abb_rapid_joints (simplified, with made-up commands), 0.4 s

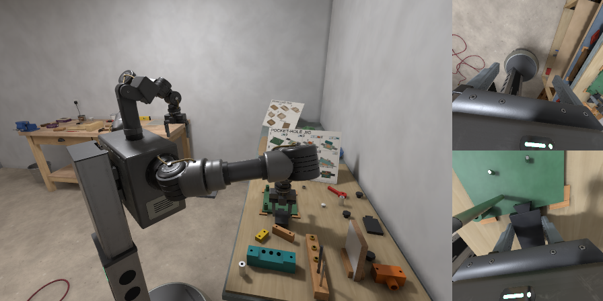R joints 103 47 -118 106 -69 4 -70, 499 -352 42, 1 1 -100, 60 -80 0, 55. L joints 149 40 -112 133 -73 44 -144, 360 261 319, 1 0 -100, 57 -82 0, 110. Torso joints 719. Base. Camera -196 -835 691, 59 72 -37, 76 -65 -5
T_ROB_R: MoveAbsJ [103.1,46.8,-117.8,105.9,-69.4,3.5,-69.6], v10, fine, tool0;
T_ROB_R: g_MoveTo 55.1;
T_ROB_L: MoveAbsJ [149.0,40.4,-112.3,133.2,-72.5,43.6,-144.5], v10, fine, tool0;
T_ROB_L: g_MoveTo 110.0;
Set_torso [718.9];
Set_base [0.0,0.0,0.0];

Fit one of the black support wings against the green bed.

T_ROB_R: MoveAbsJ [101.5,46.1,-118.2,104.4,-68.7,3.0,-70.3], v20, fine, tool0;
T_ROB_R: g_MoveTo 45.2;
T_ROB_L: MoveAbsJ [148.8,40.1,-112.5,132.7,-72.6,43.6,-144.8], v10, fine, tool0;
